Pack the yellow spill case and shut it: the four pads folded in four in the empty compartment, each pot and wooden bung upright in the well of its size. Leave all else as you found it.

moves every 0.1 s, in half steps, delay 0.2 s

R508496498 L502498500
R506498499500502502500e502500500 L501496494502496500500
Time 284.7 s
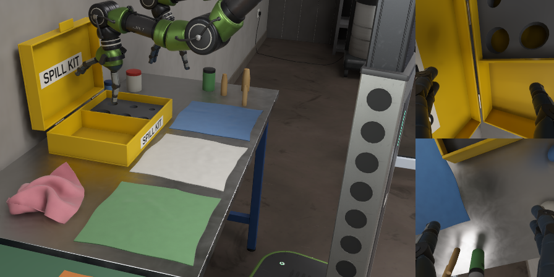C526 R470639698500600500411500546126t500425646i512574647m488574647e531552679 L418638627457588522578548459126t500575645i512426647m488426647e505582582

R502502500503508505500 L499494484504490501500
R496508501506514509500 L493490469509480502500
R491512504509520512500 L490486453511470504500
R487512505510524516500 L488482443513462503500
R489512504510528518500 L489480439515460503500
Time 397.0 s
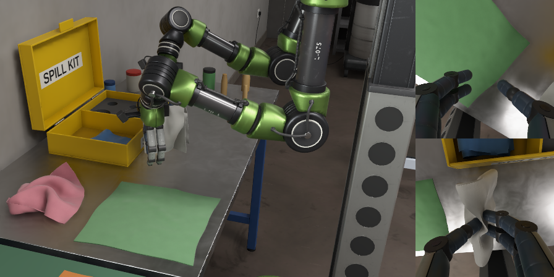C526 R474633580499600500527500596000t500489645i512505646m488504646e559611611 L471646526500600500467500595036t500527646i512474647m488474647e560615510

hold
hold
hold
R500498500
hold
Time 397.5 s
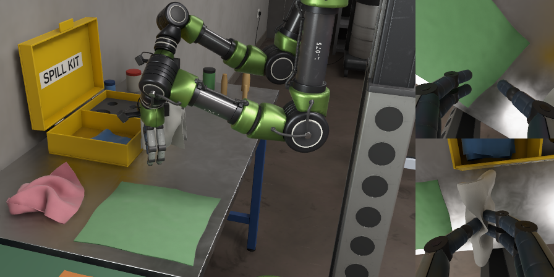C526 R474632580500600500527500596000t500489645i512505646m488504646e557610611 L471646526500600500467500595036t500527646i512474647m488474647e560615510

hold
hold
hold
hold
hold
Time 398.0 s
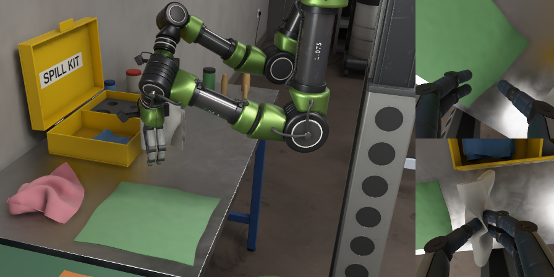C526 R473632580500600500527500596000t500489645i512505646m488504646e557610611 L471646526500600500467500595036t500527646i512474647m488474647e560615510

hold
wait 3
R490498492
R476496481
R452492465
R435490454
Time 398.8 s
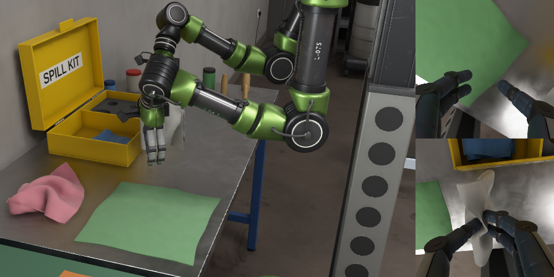C526 R472632579500600500527500596000t500489645i512505646m488504646e555610610 L471646526500600500467500595036t500527646i512474647m488474647e560615510

R426490448
R421488445
R421488445
R423488444
R435490454
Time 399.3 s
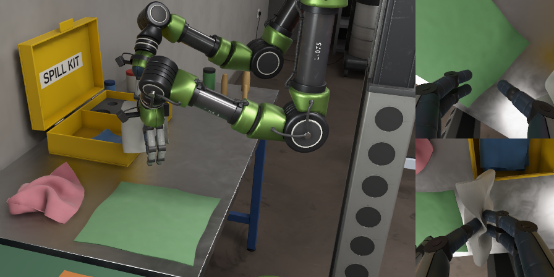C526 R458631570500600500527500596000t500489645i512505646m488504646e541603605 L471646526500600500467500595036t500527646i512474647m488474647e560615510

R450492463
R471494477
hold
hold
hold
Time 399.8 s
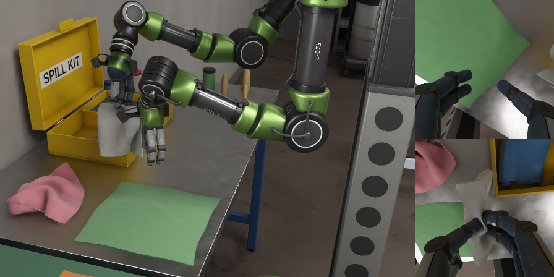C526 R446629561500600500527500596000t500489645i512505646m488504646e532596600 L471646526500600500467500595036t500527646i512474647m488474647e560615510

hold
hold
hold
R503498504
hold
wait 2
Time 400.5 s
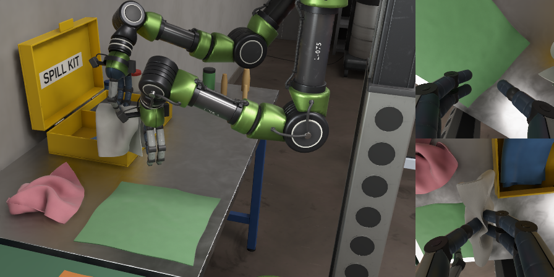C526 R446629561500600500527500596000t500489645i512505646m488504646e532596601 L471646526500600500467500595036t500527646i512474647m488474647e560615510

hold
hold
R504478501
R501462496
R493458469
R491468455
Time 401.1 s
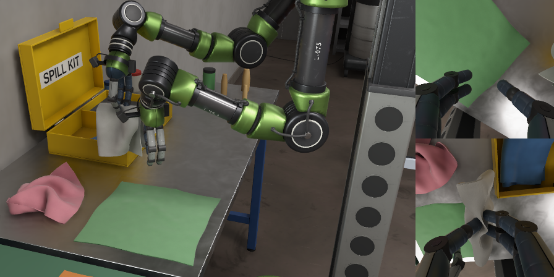C526 R446627561499600500528500596000t500489645i512505646m488504646e531596600 L471646526500600500467500595036t500527646i512474647m488474647e560615510

R508482519
R529492592
R524498575
R502498498
R482496422
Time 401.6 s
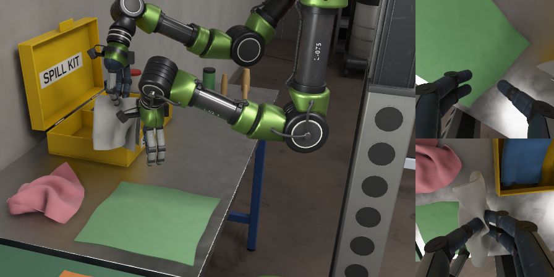C526 R447623565499600500528500596000t500489645i512505646m488504646e532597603 L471646526500600501467499595036t500527646i512474647m488474647e560616510

R477498407
R502498498
R527500592
R525508583
R508518511
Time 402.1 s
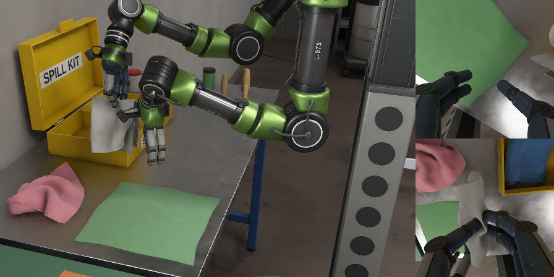C526 R446623561500600500527500596000t500489645i512505646m488504646e531595600 L471647525500600501467499595036t500527646i512474647m488474647e560615510

R494528462
R492534461
R496526480
hold
R502504502 L502498502
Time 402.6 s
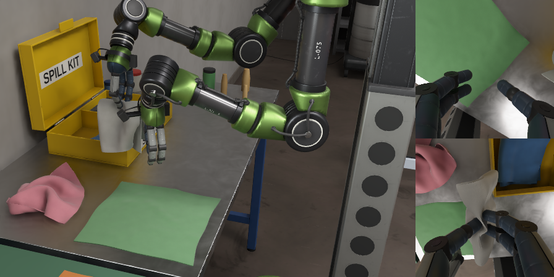C526 R446628562500600500527500596000t500489645i512505646m488504646e532596601 L471646526500600500467500595036t500527646i512474647m488474647e560615510

hold
hold
hold
hold
hold
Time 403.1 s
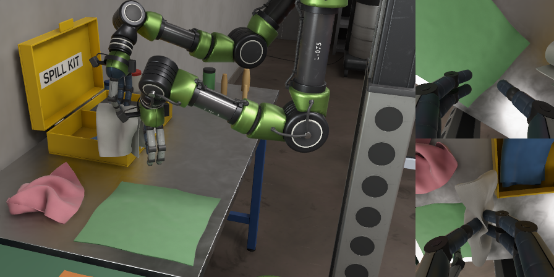C526 R446629561500600500527500596000t500489645i512505646m488504646e532596601 L471646526500600500467500595036t500527646i512474647m488474647e560615510

hold
hold
hold
hold
hold
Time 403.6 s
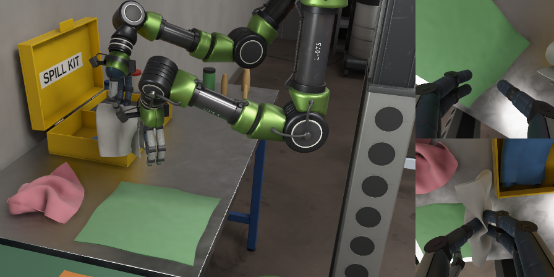C526 R446629561500600500527500596000t500489645i512505646m488504646e532596600 L471646526500600500467500595036t500527646i512474647m488474647e560615510

hold
hold
hold
hold
hold
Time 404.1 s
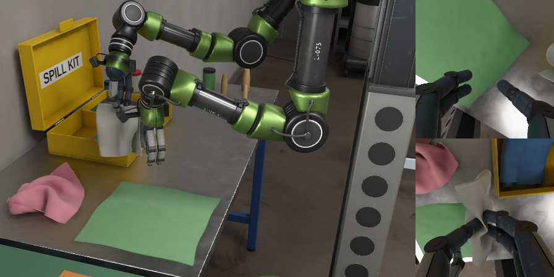C526 R446629561500600500527500596000t500489645i512505646m488504646e532596600 L471646526500600500467500595036t500527646i512474647m488474647e560615510

hold
hold
hold
hold
hold
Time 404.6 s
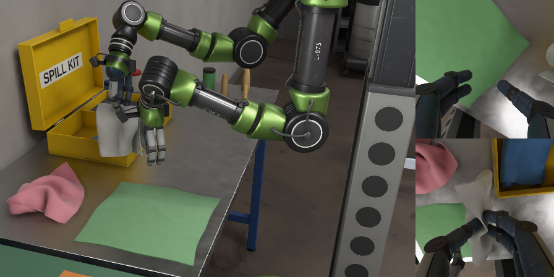C526 R446629561500600500527500596000t500489645i512505646m488504646e532596600 L471646526500600500467500595036t500527646i512474647m488474647e560615510

hold
hold
hold
hold
hold
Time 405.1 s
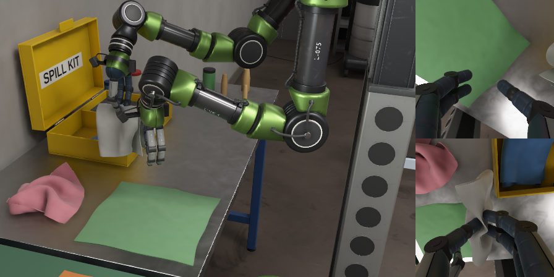C526 R446629561500600500527500596000t500489645i512505646m488504646e532596600 L471646526500600500467500595036t500527646i512474647m488474647e560615510

hold
hold
L505498503499504506500
L506498507500508512500
L508500511502514520500
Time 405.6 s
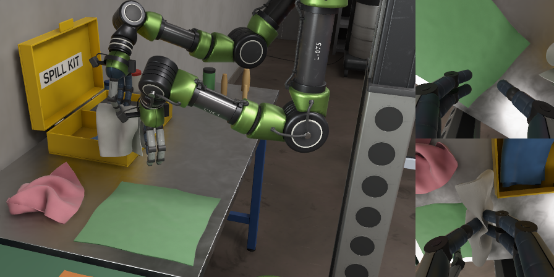C526 R446629561500600500527500596000t500489645i512505646m488504646e532596600 L471646526500600500467500595036t500527646i512474647m488474647e560615510

L509500514503520526500
L512500518502524530500
L512500520503526534500
L513502522503526534500
L513504524503526534500
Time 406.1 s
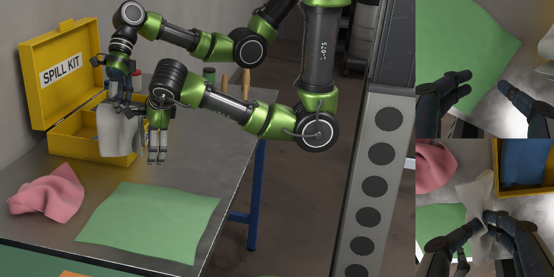C526 R446629561500600500527500596000t500489645i512505646m488504646e532596600 L472646529482598503482493598036t500527646i512474647m488474647e569615510

L512504526503526534500
L512504528503526534500
L510506529501522535500
L510508531499520537500
L511512534499518537500
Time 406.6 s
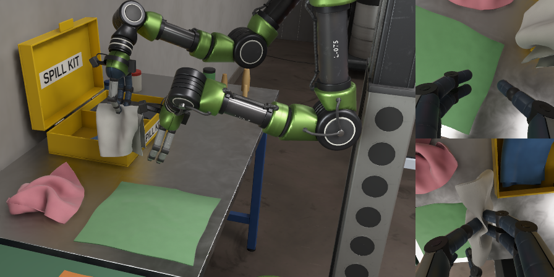C526 R446629561500600500527500596000t500489645i512505646m488504646e532596601 L474647534462592510501490599036t500527646i512474647m488474647e581613509

L510516537498516539500
L509520541498516539500
L507524543498516539500
L505526546498516539500
L505528546498516537500
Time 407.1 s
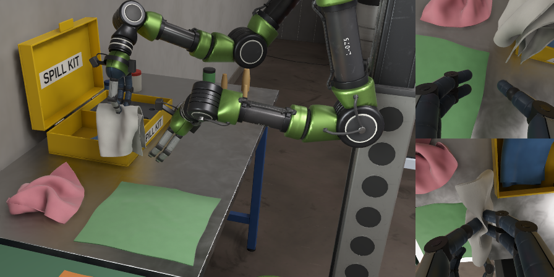C526 R446629561500600500527500596000t500489645i512505646m488504646e532596601 L474651542438577516517493598036t500527646i512474647m488474647e591609505

L505524542499514533500
L505520532499510527500
L504512520499506516500
hold
hold
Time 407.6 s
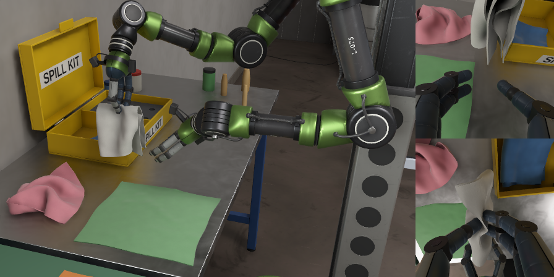C526 R446629561500600500527500596000t500489645i512505646m488504646e532596600 L474655550425562521526499596036t500527646i512474647m488474647e595607500

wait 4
L504498501
hold
hold
hold
L496498503t500495500i500505500m500504500
L489500504i500506500m500505500
L475502507t500495500m500505500
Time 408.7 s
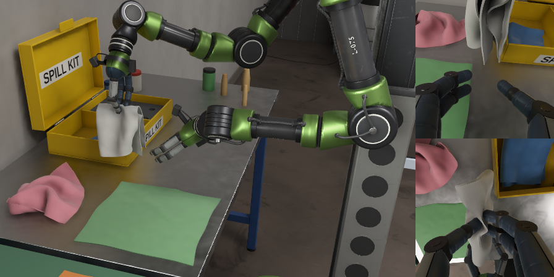C526 R446629561500600500527500596000t500489645i512505646m488504646e532596601 L475656550424562521527500596036t500527646i512474647m488474647e595607500

L467502509t500496500i500505500m500505500
L461504510t500494498i500504499m500504499
L459502510t500498500i500502500m500503500
L459504510
L459504510
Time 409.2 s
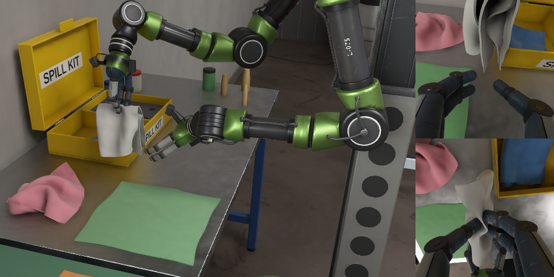C526 R446629561500600500527500596000t500489645i512505646m488504646e532596601 L468656552424562521527500596020t500518645i512482647m488481646e588610502

L467504509
L475504507
L485502505
hold
hold
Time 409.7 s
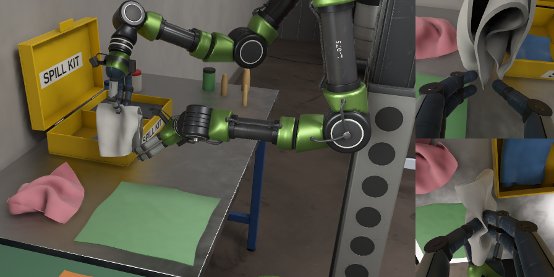C526 R446629561500600500527500596000t500489645i512505646m488504646e532596601 L461657554424562521527500596021t500519646i512481647m488482647e581612503

hold
hold
Lt500495500i500506500m500505500
hold
Lt500495500i500506500m500505500
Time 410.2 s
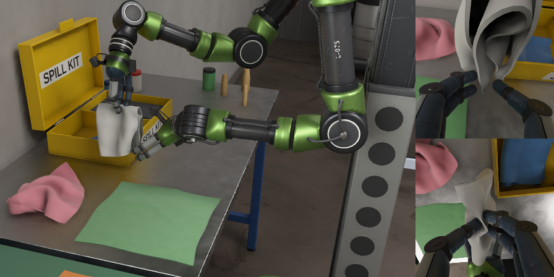C526 R446629561500600500527500596000t500489645i512505646m488504646e532596601 L460658554424562521527500596020t500519646i512481647m488482647e581612503

Lt500495500i500506500m500505500
Lt500495500i500506500m500505500
Lt500495500i500506500m500505500
Lt500495500i500506500m500505500
Lt500495500i500506500m500505500
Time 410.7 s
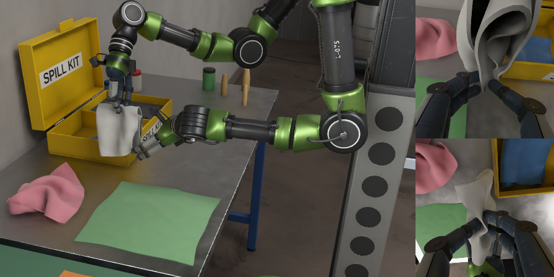C526 R446629561500600500527500596000t500489645i512505646m488504646e532596601 L460658554424562521527500596003t500511646i512491647m488490647e581612503

Lt500495500i500506500m500505500
Lt500494500i500506499m500506500
Lt500493499m500506499
Lt500492496i500508496m500506497
Lt500482490i500517492m500514493
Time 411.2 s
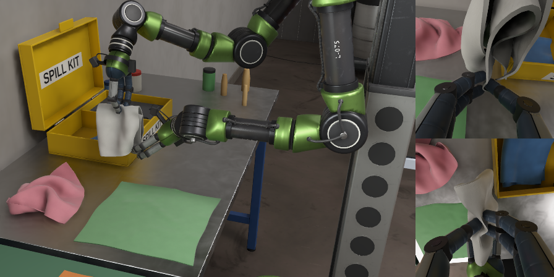C526 R446629561500600500527500596000t500489645i512505646m488504646e532596601 L460658554424562521527500596000t500508647i512494649m488494648e581612503

Lt500473484i500524488m500521489
Lt500472483i500525487m500522489
Lm500521489
hold
hold
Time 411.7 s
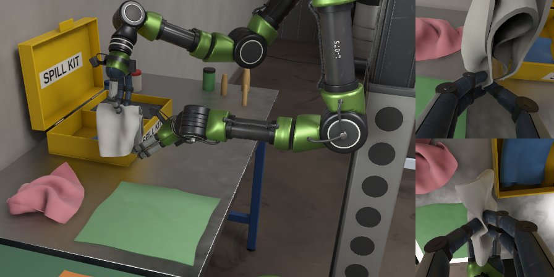C526 R446629561500600500527500596000t500489645i512505646m488504646e532596601 L460658554424562521527500596000t500505646i512496648m488497647e581612504

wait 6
L507496513
L510494529
L517490552
L520484567
L522476575
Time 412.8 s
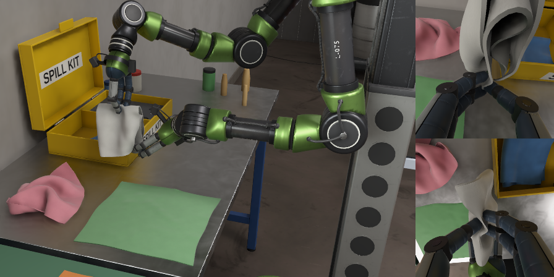C526 R446629561500600500527500596000t500489645i512505646m488504646e532596601 L461657556424562521527500596000t500505646i512496648m488497647e581612502

L524468577
L524460575
L522450569
L519442561
L517436554
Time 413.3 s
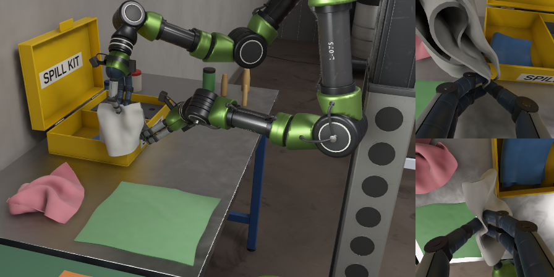C526 R446629561500600500527500596000t500489645i512505646m488504646e532596601 L465651571424562521527500596000t500505646i512496648m488497647e576613498

L513442542
L510450531
R502498500 L508468517
L506484509
hold
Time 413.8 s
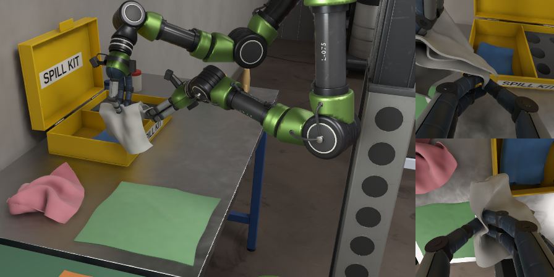C526 R446629561500600500527500596000t500490645i512505646m488504646e532596601 L468640580424562521527500596000t500505646i512496648m488497647e572614497

hold
hold
hold
hold
hold
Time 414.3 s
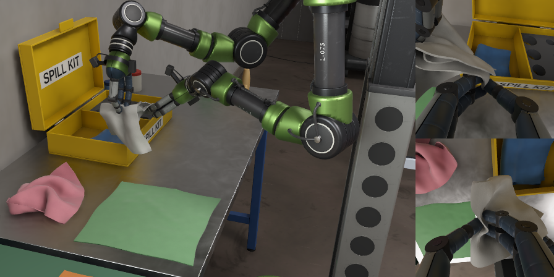C526 R446629561500600500527500596000t500490645i512505646m488504646e532596601 L468639581424562521527499596000t500505646i512496648m488497647e572614498

hold
hold
L502512498
L500524492
L498542480
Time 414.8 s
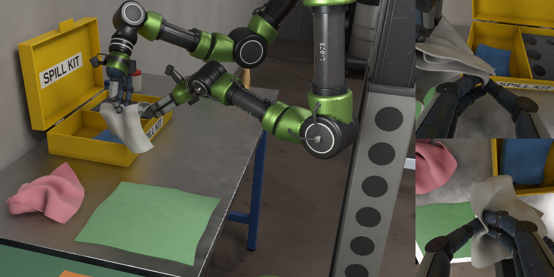C526 R446629561500600500527500596000t500490645i512505646m488504646e532596601 L468639581424562521527499596000t500505646i512496648m488497647e572614498

L495554468
L491560457
L489556449
L486548444
L485542438
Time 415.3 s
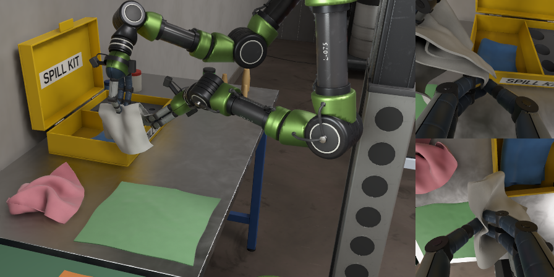C526 R446629561500600500527500596000t500490645i512505646m488504646e532596601 L466650574424562522527500596000t500505646i512496648m488497647e576613497

L484532432
L484524432
L485514440
L488508453
L494502471
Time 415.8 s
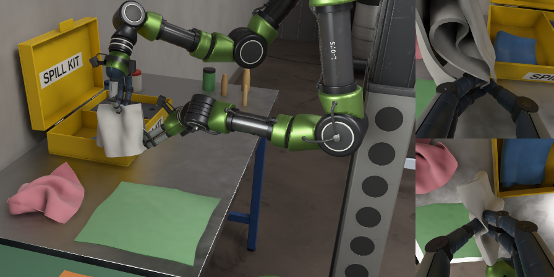C526 R446629561500600500527500596000t500490645i512505646m488503646e532596601 L463656561424562522527499596000t500505646i512496648m488497647e580612501

L497500486
hold
hold
hold
hold
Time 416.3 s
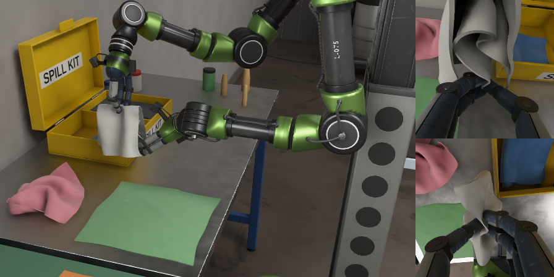C526 R446629561500600500527500596000t500490645i512505646m488503646e532596601 L461657557424562521527500596000t500505646i512496648m488497647e581612502

Lt500476485i500521488m500518490
Lt500489493i500509494m500506495
Lt500508498i500491498m500490499
Lt500516500i500485499m500487499
Lt500519501i500482500m500483501
Lm500486501
Lt500505500i500494500m500492501
hold
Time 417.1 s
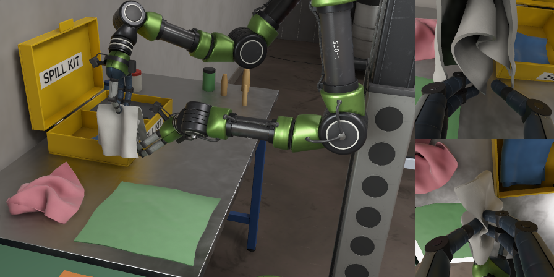C526 R446629561500600500527500596000t500490645i512505646m488503646e532596601 L461657557424562521527500596026t500523645i512479647m488480646e581612502

Lt500501500
Lt500497499i500503499m500502499
Lt500494499i500505499m500505499
Lt500492497i500507498m500507498
L506496499t500494498i500505499
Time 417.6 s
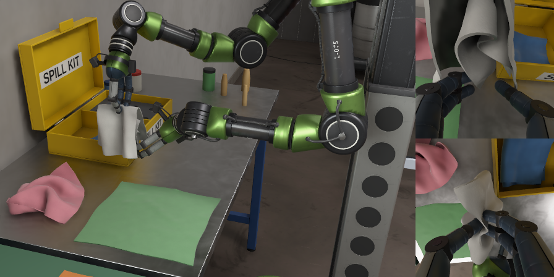C526 R446629561500600500527500596000t500490645i512505646m488503646e532596601 L461657557424562521527500596023t500521644i512481646m488480646e581612502

L516492497t500498500m500503500
L529484492t500501502i500500501m500500501
L544476487t500507503i500494502m500494502
L554466483t500506502
L557460478
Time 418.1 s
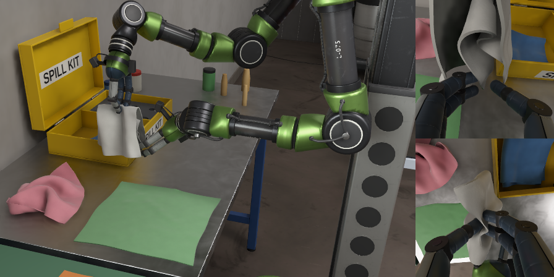C526 R446629561500600500527500596000t500490645i512505646m488503646e532596601 L465655556424562521527500596017t500518645i512484646m488484646e584611501

L550456477
L541460481
L528468488i500499500
L517482492
hold
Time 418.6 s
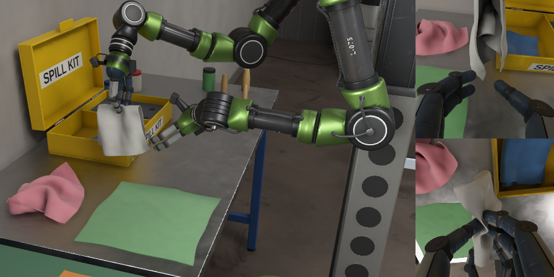C526 R446629561500600500527500596000t500490645i512505646m488503646e532596601 L474647552424562521527500596025t500522646i512479647m488479647e595607499

hold
hold
hold
hold
hold
